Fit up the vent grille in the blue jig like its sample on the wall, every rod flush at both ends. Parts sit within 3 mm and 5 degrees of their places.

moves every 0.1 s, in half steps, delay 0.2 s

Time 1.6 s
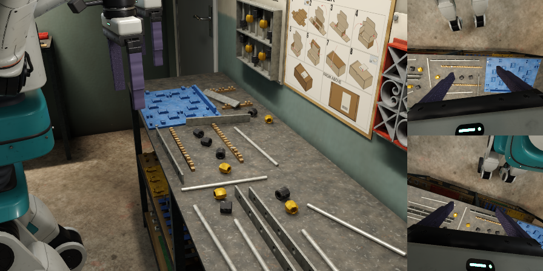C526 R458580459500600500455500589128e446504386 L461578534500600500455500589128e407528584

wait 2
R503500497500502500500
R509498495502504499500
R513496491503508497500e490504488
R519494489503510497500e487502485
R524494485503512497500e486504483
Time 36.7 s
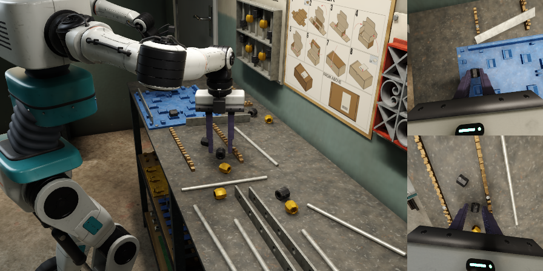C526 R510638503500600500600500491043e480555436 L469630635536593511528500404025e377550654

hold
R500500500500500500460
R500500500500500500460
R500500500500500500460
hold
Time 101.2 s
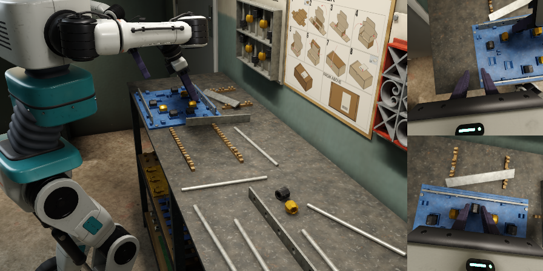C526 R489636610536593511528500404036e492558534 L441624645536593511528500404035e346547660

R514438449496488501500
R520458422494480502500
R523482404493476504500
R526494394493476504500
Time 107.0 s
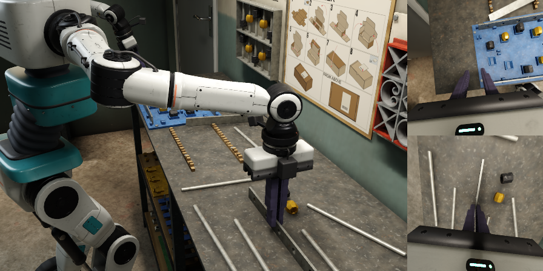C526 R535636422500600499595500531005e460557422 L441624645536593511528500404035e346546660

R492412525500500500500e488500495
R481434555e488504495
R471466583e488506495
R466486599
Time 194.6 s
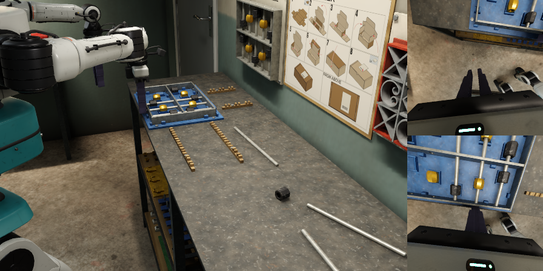C526 R445638581500600499529499404000e450560507 L399625620500600500554500416017e338549576

hold
R497476500
R496454495500500500540
R509444474501498502540
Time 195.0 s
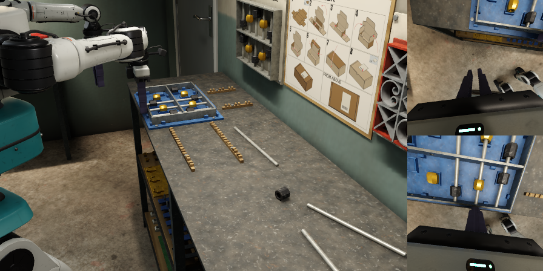C526 R445636581500600499529499404000e451559507 L399625620500600500554500416017e338549576

R530450448500496500540
R550468429500496500540
R560486420500494500526
R565496416498494501500
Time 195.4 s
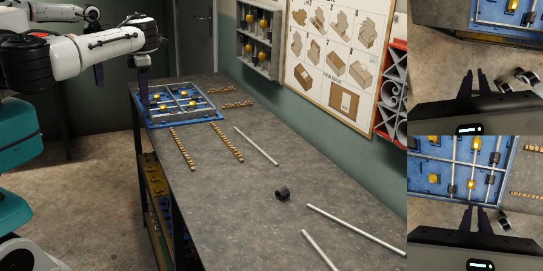C526 R450626571501600501531500405038e466553498 L399625620500600500554500416017e338549576

R566498415498494501500
R566496415498494501500
R566496415498494501500
R566496415497494500500e545488417
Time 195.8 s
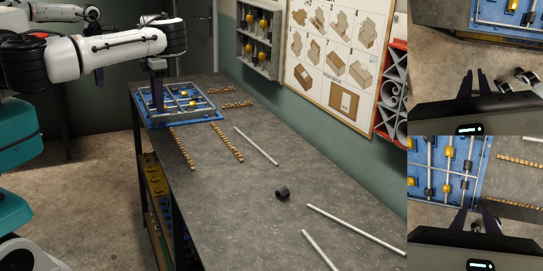C526 R465625553500600501535501406042e482552479 L399625620500600500554500416017e338549576

R566498415497494500500
R565498416498494501500
R565498416498494501500
R565498416
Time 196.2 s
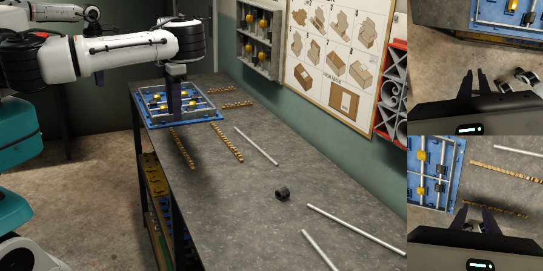C526 R479624534500600501540501408042e491550460 L399625620500600500554500416017e338548576

R565498416497494500500
R566500417499494498500
R566500417500494500500
R565502416498494501500
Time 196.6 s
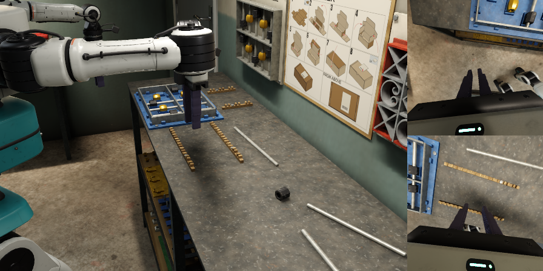C526 R494624516500600500543500410042e495551441 L399625620500600500554500416017e338548576

R565502416497494500500
R568504416499494498500
R568504416
R565506416500496500500
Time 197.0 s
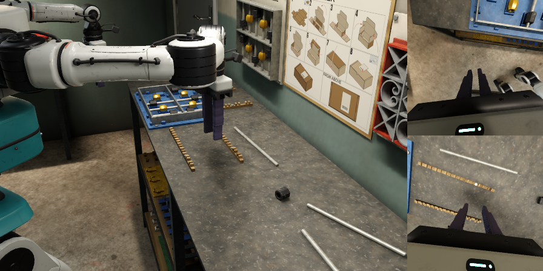C526 R508624497500600500548500412042e493552424 L399625620500600500554500416017e338548576

R565506416498494501500
R566506417499494498500
R566506417499494498500
R565506416500494500500
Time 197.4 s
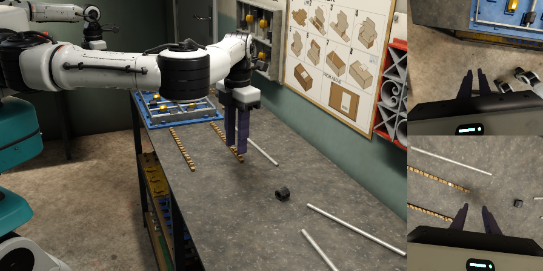C526 R523625479500600500551500414042e490553411 L399625620500600500554500416017e338548576

R563506417500494500500
R563506420499494498500
R560506425499494498500
R549504440
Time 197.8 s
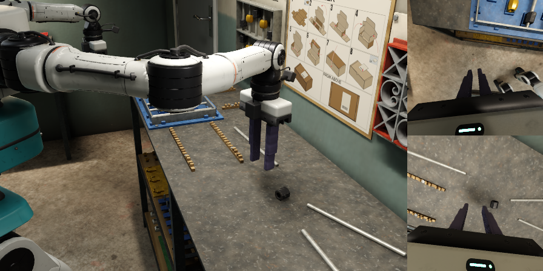C526 R537627461500600500555500416042e487553404 L399625620500600500554500416017e338548576

R533502459499498498500
R517502480
hold
hold
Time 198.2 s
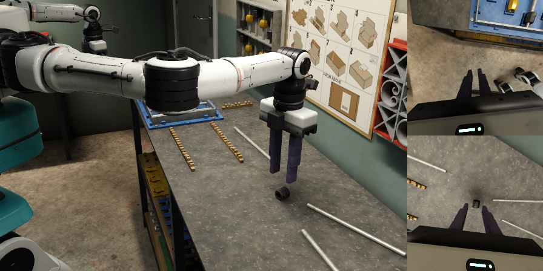C526 R544627451500600500556500417042e487553403 L399625620500600500554500416017e338548576

hold
hold
R500516500
R499532498500498500500
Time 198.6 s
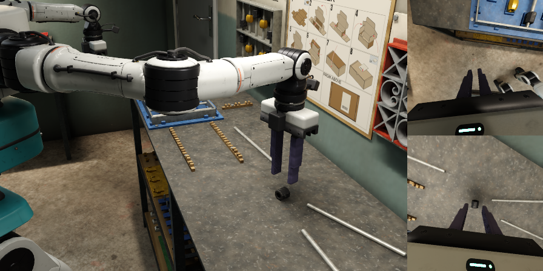C526 R544627451500600500556500417042e487553403 L399625620500600500554500416017e338548576

R499542498
R498542501
R500536500
R500526500
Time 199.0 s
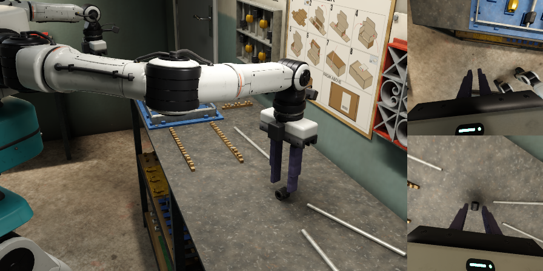C526 R544636451500600500557500418042e487554404 L399625620500600500554500416017e338548576

R499514498
hold
R500500500
R500500500500500500460
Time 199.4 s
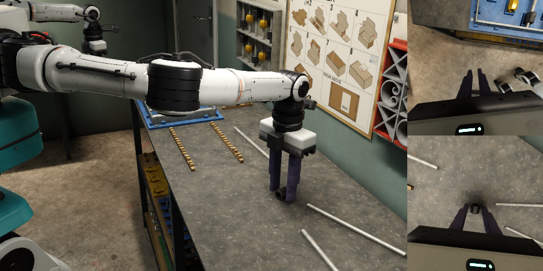C526 R544639451500600500557500418042e487555404 L399625620500600500554500416017e338548576

R500500500500500500460
R500500500500500500460
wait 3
R500500500500500500474
hold
hold
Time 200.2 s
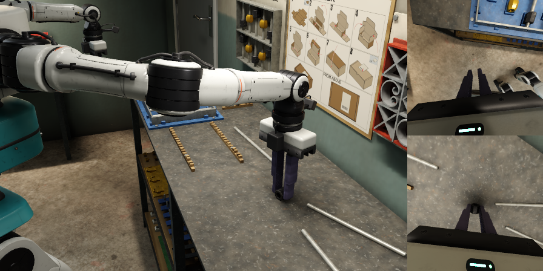C526 R544639451500600500557500418026e488555404 L399625620500600500554500416017e338548576

hold
R500476500
R494452502500498500500
R469440513500490500500
R441440526500480500500
R425442535500474500500
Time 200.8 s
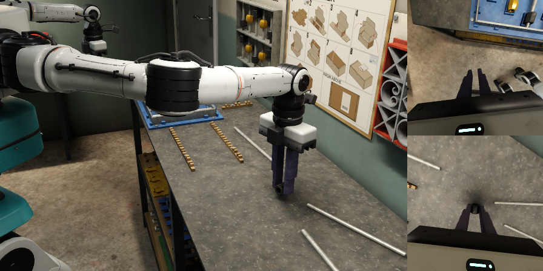C526 R543633451501600500558499419026e486554402 L399625620500600500554500416017e338548576

R415450539500472503500
R412458538500470503500
R418464536500472503500
R434472530500478503500
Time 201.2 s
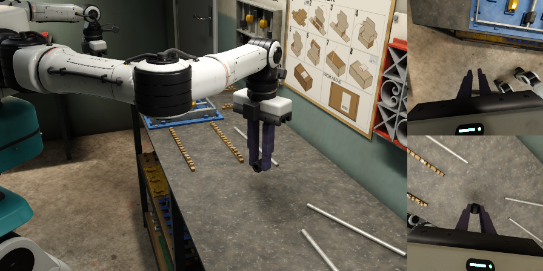C526 R526621459501600500573499432026e483553396 L399625620500600500554500416017e338548576

R453480522500484503500
R475490511
R491496502501498502500
hold
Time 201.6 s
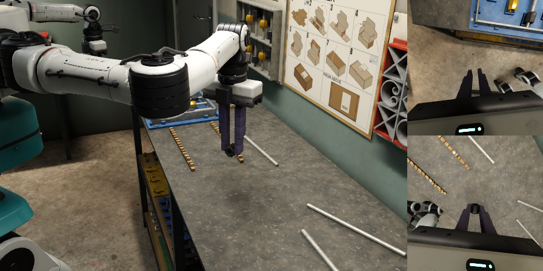C526 R513615465500600500583499444026e483552396 L399625620500600500554500416017e338548576

hold
B502500500
B510500499
B524500496
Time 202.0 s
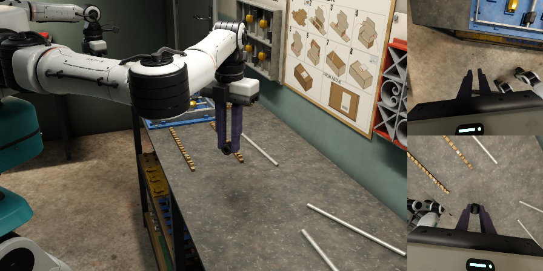C526 R513615465500600500583500444026e483552396 L399625620500600500554500416017e338548577

R503502503 B539500494
B547500493
B546500493
B536500495
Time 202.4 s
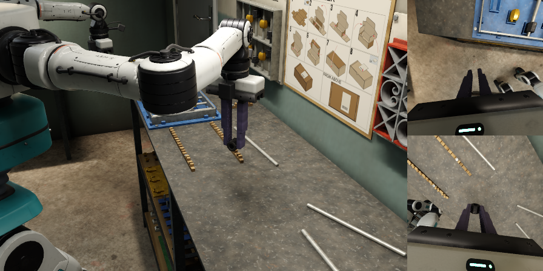C526 R520615473500600500582500443026e490552406 L407624629500600500553500415017e348548589

B521500497
B508500504
B509500519
R498498501 L497498500 B519500537
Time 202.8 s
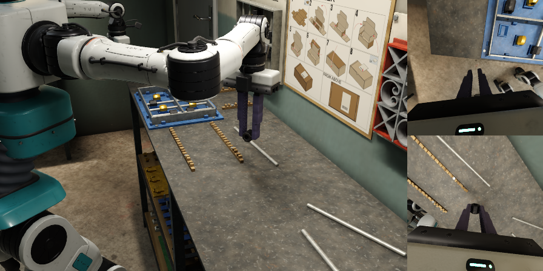C526 R528615483500600500581500442026e496552415 L417625641500600500552500414017e355548599

L498504507 B530501551
B535502557
B534502554
B527501544
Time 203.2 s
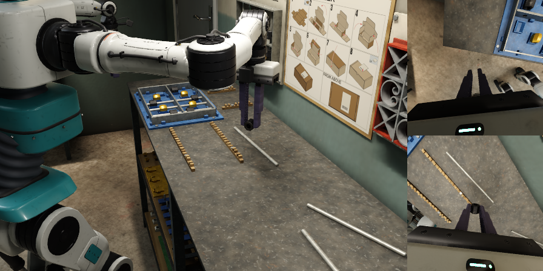C526 R531615509500600500588500452026e510552442 L402625653500600500562500421017e344548605

B516500527
L502498496
R500498494 L503496495
L503498497
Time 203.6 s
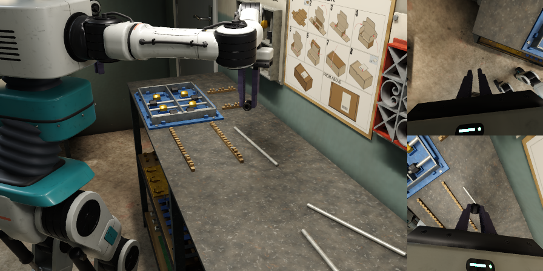C526 R532615536500600499593500462026e517552462 L387625664500600499570500429017e337548608

hold
hold
hold
hold
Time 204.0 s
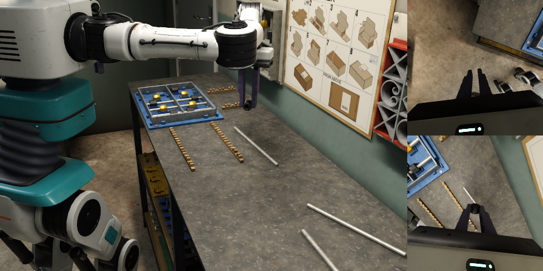C526 R532615534500600500592500462026e516552461 L388625663500600500570500428017e338548608

R483500520500506500500
R465500543500512500500
R448500565500516500500
R437500580500520500500
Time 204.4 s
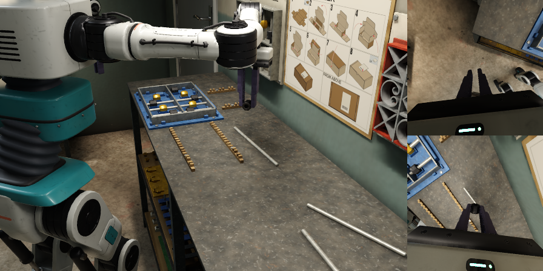C526 R529615537500600500591500459026e517552464 L388625663500600500570500428017e338548608

R431500585500522500500
R429500587500524500500
R431502588501524502500
R429502589501524502500e499500595
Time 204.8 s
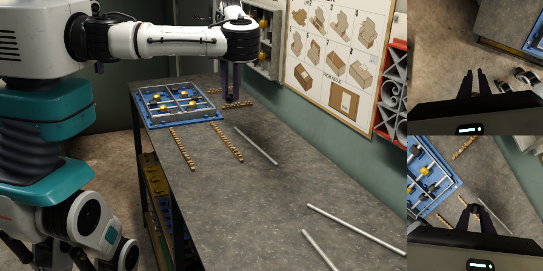C526 R516615554500600499584500446026e521554482 L388625663500600500570500428017e338548608

R428504588503524500500e492498596
R429504587502524499500e485500597
R431506588500524500500e476504602
R431508588501524502500e469502600
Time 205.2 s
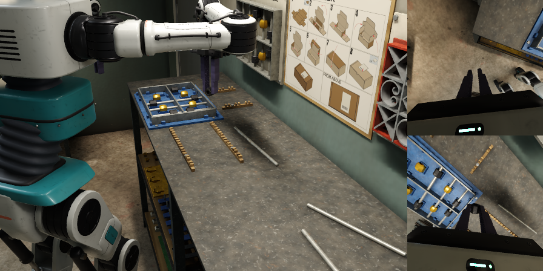C526 R500616573500600500572500431026e519554504 L388625663500600500570500428017e338548608

R429510587503524500500
R431510588502524499500
R431514588502524499500
R431516585503522500500
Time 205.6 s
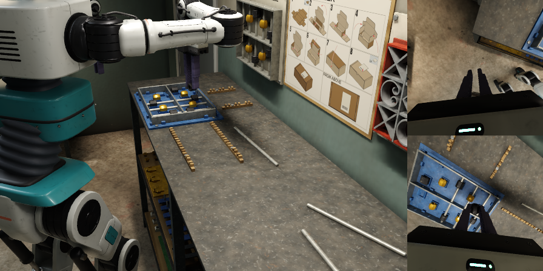C526 R485618593500600500559500419026e511555526 L388625663500600500570500428017e338548608

R431516585503522500500
R432518587502524499500
R434518585502522499500
R437518580503520500500
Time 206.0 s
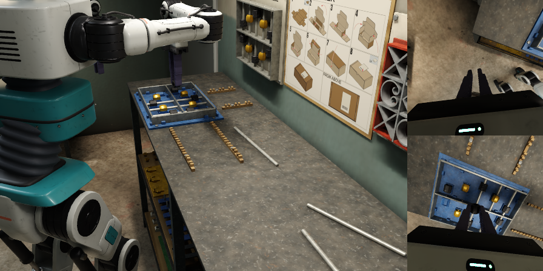C526 R469622612500600500543500410026e495556545 L388625663500600500570500428017e338548608

R449514564503518500500
R467510544502512499500
R485504523500506500500
R495502507
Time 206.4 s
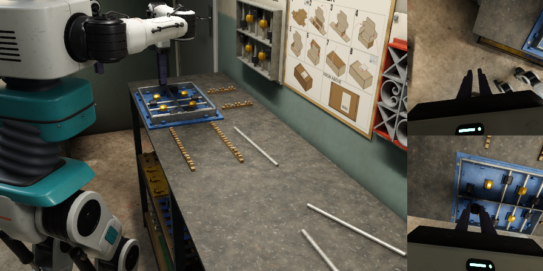C526 R457625627500600500530500405026e478557557 L388625663500600500570500428017e338548608

R500500500
hold
hold
hold
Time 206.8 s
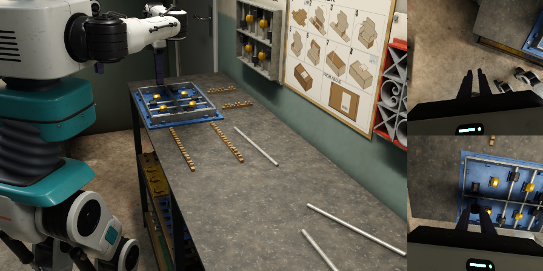C526 R455626629500600500528500404026e477558557 L388625663500600500570500428017e338548608

R498516504
R497532508
R497540508502500499500
R498538507
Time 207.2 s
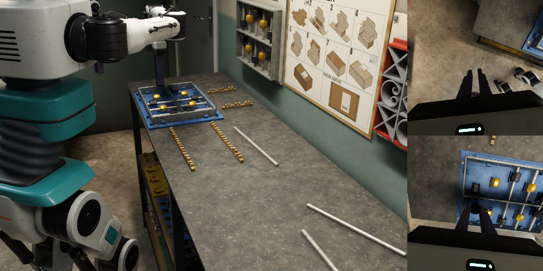C526 R455629630500600499528499404026e475559558 L388625663500600500570500428017e338548608

R498532504
R500524503
R500514500
hold
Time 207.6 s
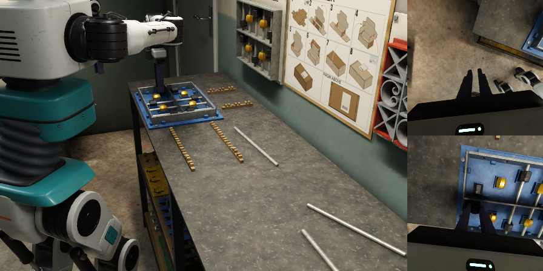C526 R455636631500600500528500404026e474563558 L388625663500600500570500428017e338548608

hold
R500502500500498500511
hold
hold
hold
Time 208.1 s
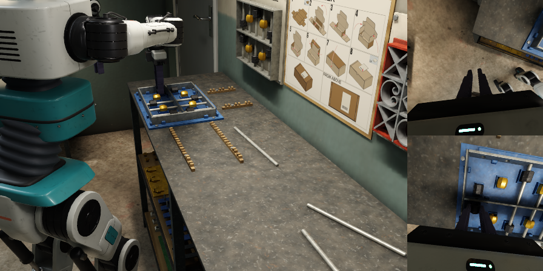C526 R455637631500600500529500404026e474563558 L388625663500600500570500428017e338548608

hold
hold
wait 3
R500474500
R503452495500502500486
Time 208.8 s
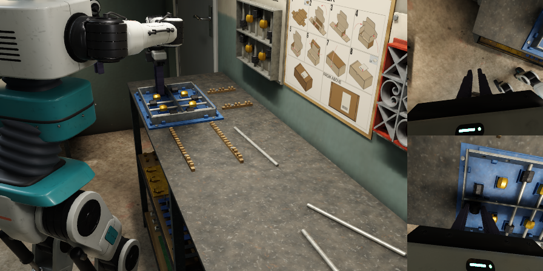C526 R455637631500600500529500404037e474563558 L388625663500600500570500428017e338548608

R518448469500506500500
R533456440498510501500
R546474419498512501500
R551490409498514501500
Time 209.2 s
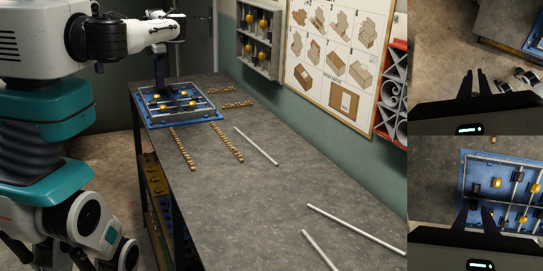C526 R457628626501600501526500403022e484558553 L388625663500600500570500428017e338548608

R555498404498516501500
R556498402498516501500
R556498402498514501500
R555498404497514500500
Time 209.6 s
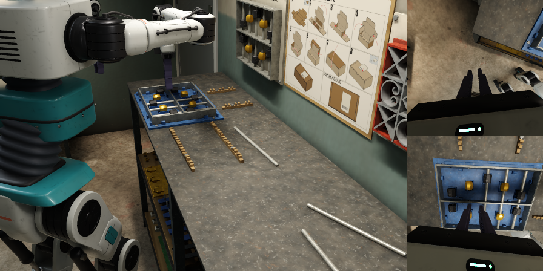C526 R468625607500600501516501401023e504558536 L388625663500600500570500428017e338548608

R555498404497516500500
R555498404498516501500
R555498404498516501500
R553500405497516500500
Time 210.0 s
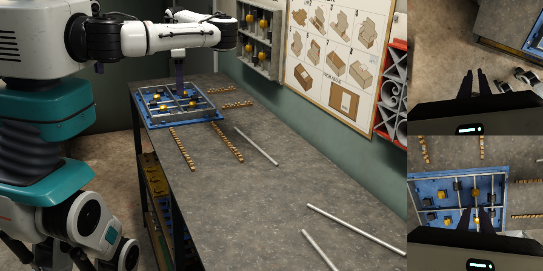C526 R480624586500600501504501400023e516558515 L388625663500600500570500428017e338548608

R553500405497514500500
R555498404497514500500
R555498404498514501500
R554498406498516501500
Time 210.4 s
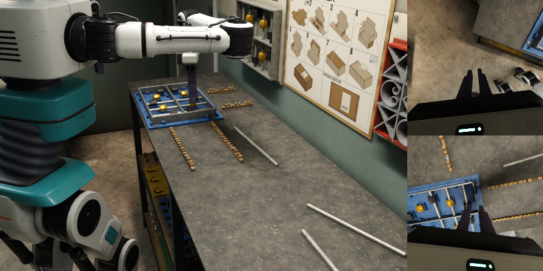C526 R492624565500600501493501400023e521557492 L388625663500600500570500428017e338548608

R554500406497516500500
R554500406497514500500
R553500405498514501500
R553500405500516500500
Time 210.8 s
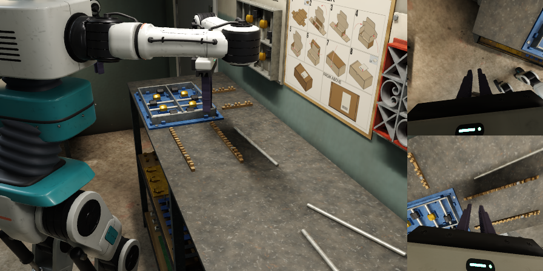C526 R504624544500600501481501402023e518554467 L388625663500600500570500428017e338548608

R554500406499514498500
R554500406497514500500e456490414
R554500406498516501500e450494419
R554500406500516500500e449492431
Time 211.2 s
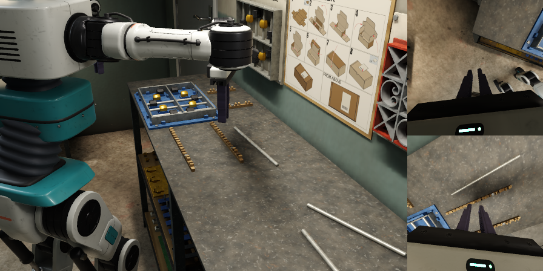C526 R516624524500600500471500404023e509550446 L388625663500600500570500428017e338548608

R553502405499514498500e449488441
R554502406499514498500e453490451
R556502405499516498500e455496457
R555502404499516498500e460494466
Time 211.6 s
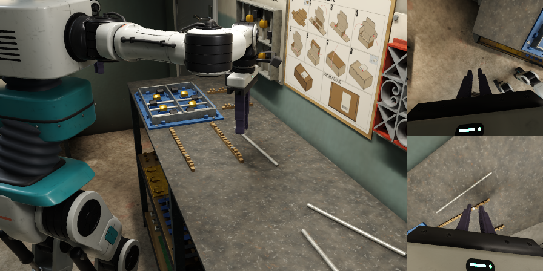C526 R528624503500600501460500408023e498548432 L388625663500600500570500428017e338549608

R553502405500514500500e465496472
R554502406500514500500e469498476
R554502406499516498500e479500484
R554504406497516500500e485502489
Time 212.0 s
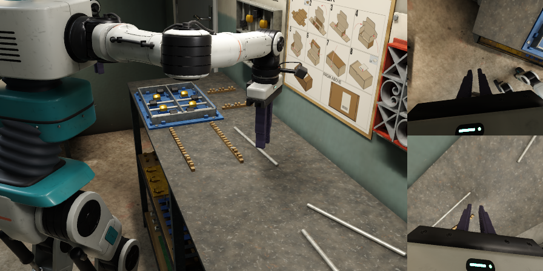C526 R540624482499600501450501414023e490547425 L388625663500600500570500428017e338549608

R554504406499514498500e492502494
R554504406499514498500e493504495
R553502405499516498500e500504500
R554502406499516498500e512502508
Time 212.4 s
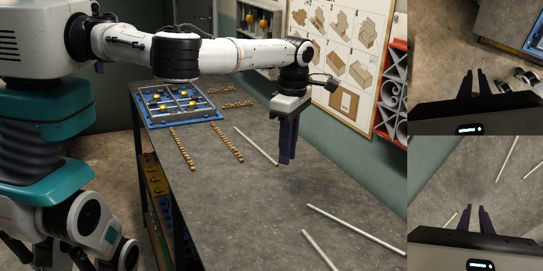C526 R552625461500600501440500420023e487548424 L388625663500600500570500428017e338548608

R554504406499514498500e519504513
R556504408499514498500e527508519
R554504409499514498500e532512525
R548506417497514500500e539514533
